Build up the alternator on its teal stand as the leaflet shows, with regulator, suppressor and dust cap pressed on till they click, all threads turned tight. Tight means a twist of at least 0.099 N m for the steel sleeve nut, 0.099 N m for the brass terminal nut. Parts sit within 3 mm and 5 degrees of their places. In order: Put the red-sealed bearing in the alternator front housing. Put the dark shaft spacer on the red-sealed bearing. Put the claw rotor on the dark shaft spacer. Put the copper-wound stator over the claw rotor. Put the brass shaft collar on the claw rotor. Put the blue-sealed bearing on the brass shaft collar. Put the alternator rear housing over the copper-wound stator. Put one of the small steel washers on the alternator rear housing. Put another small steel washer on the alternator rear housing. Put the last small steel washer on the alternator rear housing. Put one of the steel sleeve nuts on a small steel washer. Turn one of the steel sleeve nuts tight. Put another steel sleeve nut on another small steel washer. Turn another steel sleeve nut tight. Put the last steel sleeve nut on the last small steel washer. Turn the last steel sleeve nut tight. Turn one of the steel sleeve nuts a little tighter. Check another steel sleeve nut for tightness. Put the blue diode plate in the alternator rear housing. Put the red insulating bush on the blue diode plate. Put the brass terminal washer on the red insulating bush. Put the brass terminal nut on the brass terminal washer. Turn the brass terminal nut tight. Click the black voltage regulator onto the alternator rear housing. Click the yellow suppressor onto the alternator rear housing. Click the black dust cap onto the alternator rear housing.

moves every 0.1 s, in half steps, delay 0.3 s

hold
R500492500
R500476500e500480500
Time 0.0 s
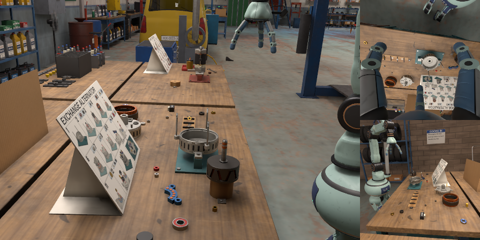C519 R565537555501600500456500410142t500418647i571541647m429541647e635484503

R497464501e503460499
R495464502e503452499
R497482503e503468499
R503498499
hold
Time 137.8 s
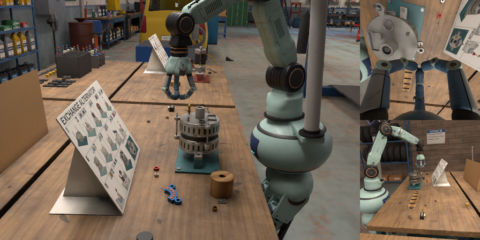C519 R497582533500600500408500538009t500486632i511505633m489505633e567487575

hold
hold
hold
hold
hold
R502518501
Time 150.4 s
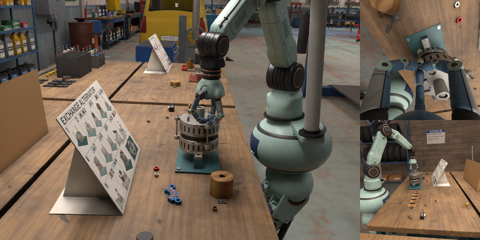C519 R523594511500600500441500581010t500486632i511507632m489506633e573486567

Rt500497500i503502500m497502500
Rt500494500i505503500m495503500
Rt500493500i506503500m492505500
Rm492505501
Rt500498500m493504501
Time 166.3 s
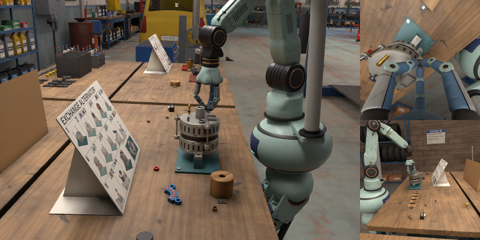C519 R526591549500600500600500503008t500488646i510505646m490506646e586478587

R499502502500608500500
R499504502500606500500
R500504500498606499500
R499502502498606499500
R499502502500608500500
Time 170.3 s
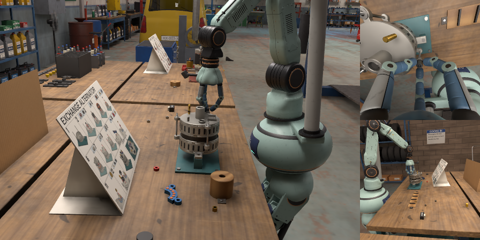C519 R525592549500600500569500572017t500484646i514508646m486508646e586478587

R500500500500392500500
R498500499500390500500
R500500500500390500500
R500500500500388500500
R500500500500390500500
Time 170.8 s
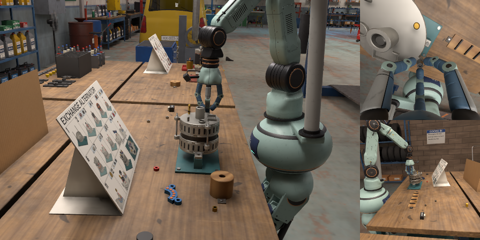C519 R526592549500600500505500600020t500482647i515509647m485509646e586478587

R500500500502390501500
R500500500502390501500
R500500500500390500500
R500500500500390500500
R500500500500388500500
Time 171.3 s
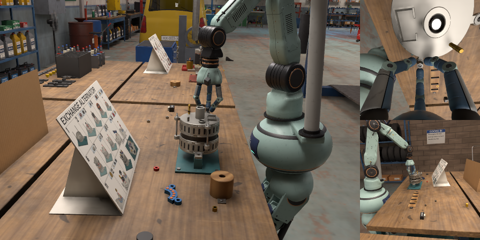C519 R525592549500600500417500555020t500482647i516509647m485509646e586478587

R500500500500390500500
R500500500502390501500
R500500500502390501500
R500500500500390500500
R500502500500390500500
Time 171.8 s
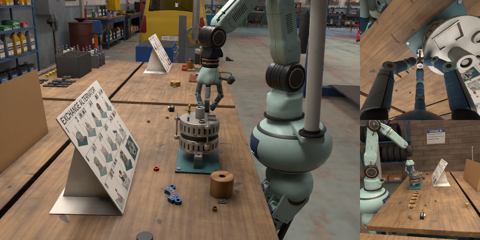C519 R525592549500600500410500457020t500482647i516509647m485509646e586478587

R500500500502390501500
R500500500502388501500
R500500500500390500500
R500500500500390500500
R500500500502390501500
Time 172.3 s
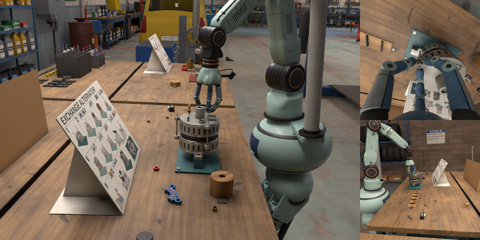C519 R525592549500600500491500400020t500482647i516509647m485509646e586478587

R500500500502390501500t500506500i495497500m504498501
R500500500500390500500
R500500500500426500500t500506499i495497499m504498500
R500500500500496500500t500501499i495497499m505497499
R500500500500556500500t500502499i498499499m502499499
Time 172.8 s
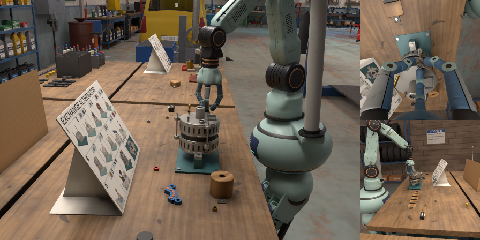C519 R525592549500600500580500441018t500483647i515509647m485508647e586478587

R500500500500592500500t500506497i493496496m507496496
R500500500500608500500t500511495i487493493m512492493
R500500500500612500500t500513493i484491490m515490490
R500500500500610500500
R500498500498610499500t500512494
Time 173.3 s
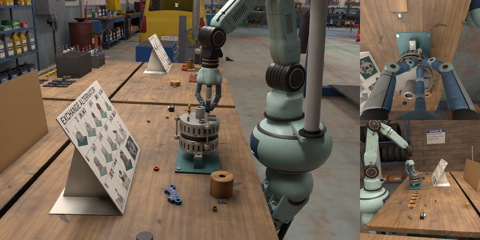C519 R525592549500600500576500436010t500487647i511506647m489507647e586478587

R500498500498612499500i485492491m514491491
R500498500500612500500
R500498500500612500500
R500498500500612500500
R500498500498612499500
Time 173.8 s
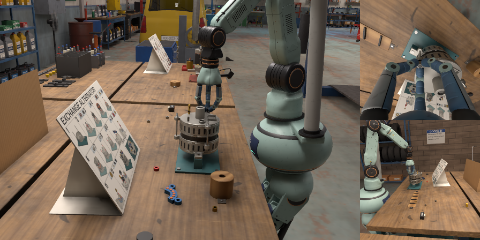C519 R526592549500600500483500401008t500488646i510506646m490506646e586478587

R500498500498610499500
R500498500500612500500
R500498500500612500500
R499498502500612500500
R499498502500610500500
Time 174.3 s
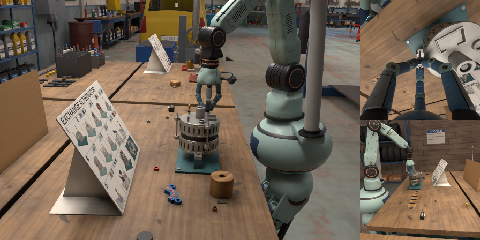C519 R525592549500600500406500465008t500488646i510506646m490506646e586478587

R500498500500610500500
R500498500497612501500
R500498500497614501500
R500498500500612500500
R500498500500610500500
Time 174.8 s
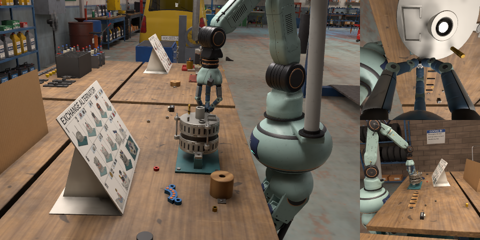C519 R525592549500600500422500563008t500488646i510506646m490506646e586478586

R500498500500612500500
R500498500498612499500
R500498500498612499500
R500498500500586500500
R500498500500542500500
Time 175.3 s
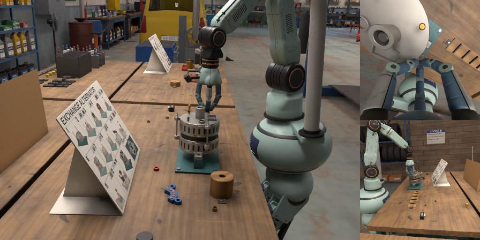C519 R525592549500600500516500599008t500488646i510506646m489506646e586478586

hold
hold
Rt500509496i489493493m511493494
Rt500503499i496498498m504497498
Rt500499500i501501500m499501500
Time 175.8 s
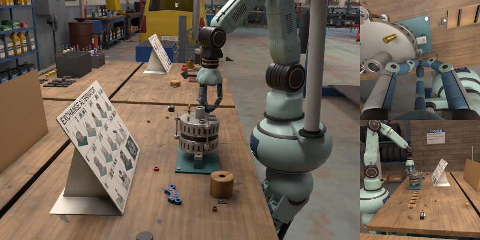C519 R525592549500600500569500572008t500488646i510506646m489506646e586478587

Rt500497500i503502500m497502500
Rt500496499i504502499m496502499
Ri503501500
Rt500498500i503501500m498501500
Rt500498500
R500500500500496500500
R500500500500470500500
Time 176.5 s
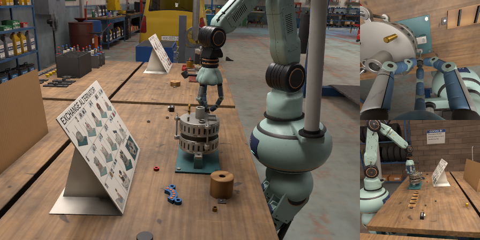C519 R525592549500600500569500572018t500483646i515508646m485509646e586478587

R500500500502438501500
R500500500502412501500
R500500500500398500500
R500500500500392500500
R500500500500390500500
R500500500500390500500
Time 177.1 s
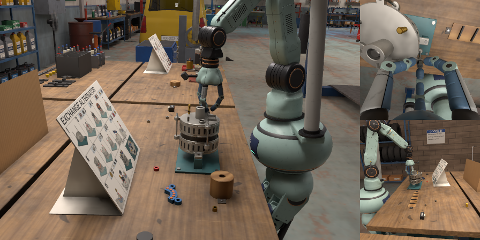C519 R525592549500600500534500594020t500482646i516509646m485509646e586478587

R500500500502388501500
R500500500502390501500
R500500500500390500500
R500500500500390500500
R500500500500390500500
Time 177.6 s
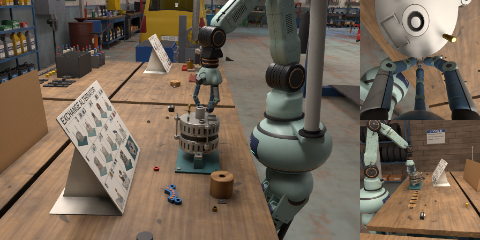C519 R525592549500600500437500578020t500482646i516509646m485509646e586478587

R500500500500390500500
R500500500502390501500
R500500500502388501500
R500500500500390500500
R500500500500390500500
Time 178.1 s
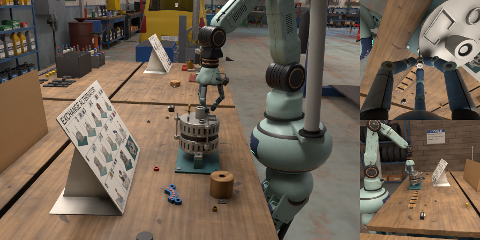C519 R525592549500600500401500487020t500482646i516509646m485509646e586478587

R500500500502390501500
R500500500502388501500
R500500500500390500500
R500500500500390500500
R500500500502390501500
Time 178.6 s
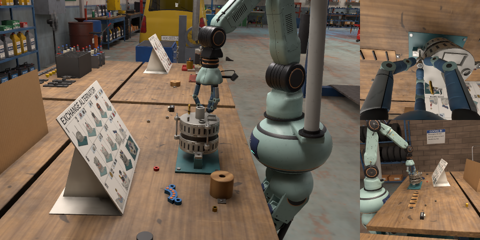C519 R525592549500600500461500408020t500482646i516509646m485509646e586478587

R500500500502388501500
R500500500500388500500t500504500i496498500m504498500
R500500500500390500500
R500500500502402501500t500504500i496498500m504497500
R500500500500462500500t500504500i496498500m504497500
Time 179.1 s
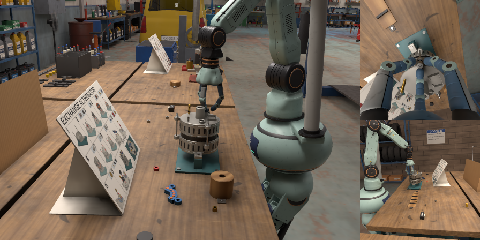C519 R525592549500600500559500419020t500482646i516509646m485509646e586478586

R500500500500528500500t500504500i496498500m505497500
R500500500500576500500t500501499i497498498m503498498
R500500500500600500500t500505497i491495495m509495495
R500502500500610500500t500510494i486492491m514492491
R500500500500612500500t500511494i485492490m515491490
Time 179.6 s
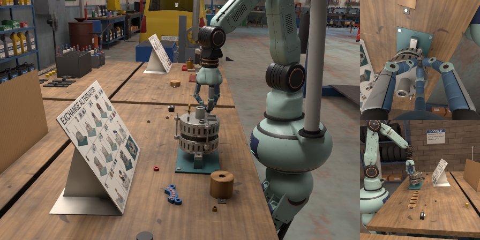C519 R525592549500600500591500458011t500487647i512507647m489507648e586478586

R499500502498612499500i486493491
R499498502498612499500t500510495m514492491
R500498500500612500500
R500498500500612500500
R500498500500612500500
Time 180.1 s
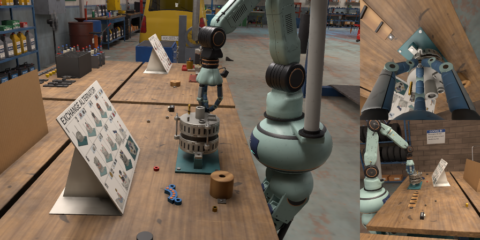C519 R525592549500600500515500401008t500488645i511506646m490506646e586478586

R500498500500612500500
R500498500498612499500
R500498500498612499500
R500498500500612500500
R500498500500612500500
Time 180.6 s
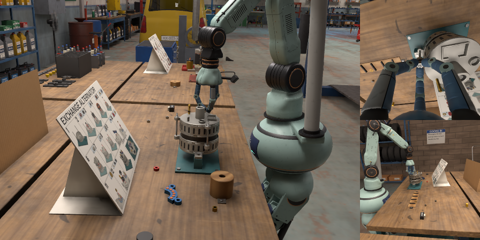C519 R525592549500600500422500437008t500488646i511506646m490506646e586478586

R500498500500610500500
R500498500498612499500
R500498500497612501500
R500498500499612502500
R500498500500612500500
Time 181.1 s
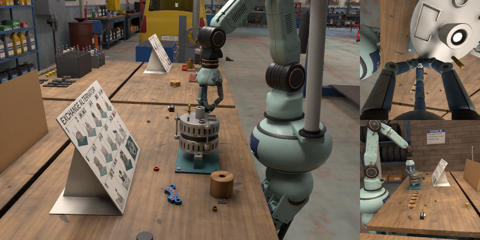C519 R525592549500600500407500536008t500488646i510506646m490506646e586478586

R500498500500612500500
R500498500500612500500
R500498500498612499500
R500498500498612499500
R500498500500604500500
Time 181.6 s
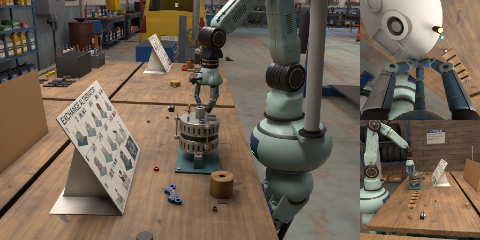C519 R525592549500600500485500599008t500488646i510506646m490505646e586478586

R500498500500566500500
R500498500500524500500i487492492
hold
hold
Rt500508496i490494494m511494493
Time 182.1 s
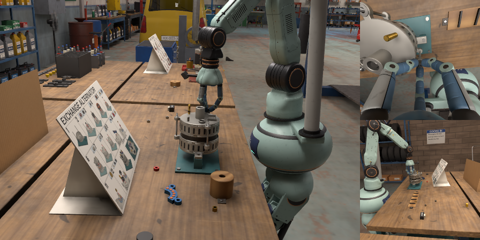C519 R525592549500600500568500573008t500488646i510506646m490506646e586478587

Rt500503499i497498498m504498498
Rt500499500i501501500m499501500
Rt500497500i503501500m497501500
Rt500497500i502501500m498501500
hold
Ri502501500m498502500
Rt500499500i502501500
R500500500500494500500t500499500
R500500500500470500500i501501500m499501500
